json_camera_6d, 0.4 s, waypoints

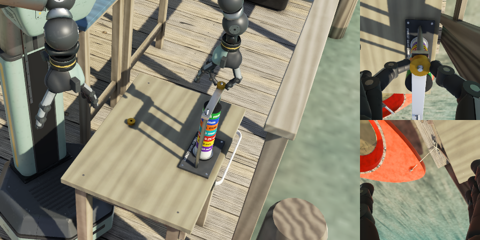R -286 -25 1276, -11 71 70, 72 -42 55, 126, tips 0 -75 145, 23 74 147, 0 74 147, -23 74 147. L 136 -119 1658, -11 71 70, 91 35 -22, 22, tips 0 21 144, 23 -83 143, 0 -19 146, -23 -78 145. Base. Camera 1334, 11 -71 -70
{"right": {"position": [-0.286, -0.025, 1.276], "rotation": [-0.685, -0.564, 0.462, 0.720, -0.423, 0.550], "gripper": 0.126, "thumb": [0.000, -0.075, 0.145], "index": [0.023, 0.074, 0.147], "middle": [0.000, 0.074, 0.147], "ring": [-0.023, 0.074, 0.147]}, "left": {"position": [0.136, -0.119, 1.658], "rotation": [0.400, -0.609, 0.685, 0.910, 0.355, -0.216], "gripper": 0.022, "thumb": [0.000, 0.021, 0.144], "index": [0.023, -0.083, 0.143], "middle": [0.000, -0.019, 0.146], "ring": [-0.023, -0.078, 0.145]}, "base": [0.000, 0.000, 0.000]}

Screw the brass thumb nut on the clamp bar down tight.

{"right": {"position": [-0.286, -0.025, 1.275], "rotation": [-0.685, -0.563, 0.463, 0.720, -0.424, 0.550], "gripper": 0.126, "thumb": [0.000, -0.075, 0.145], "index": [0.023, 0.074, 0.147], "middle": [0.000, 0.074, 0.147], "ring": [-0.023, 0.074, 0.147]}, "left": {"position": [0.136, -0.120, 1.657], "rotation": [0.937, -0.156, 0.311, 0.329, 0.688, -0.647], "gripper": 0.008, "thumb": [0.000, 0.000, 0.135], "index": [0.023, -0.078, 0.145], "middle": [0.000, 0.013, 0.129], "ring": [-0.023, -0.078, 0.145]}, "base": [0.000, 0.000, 0.000]}
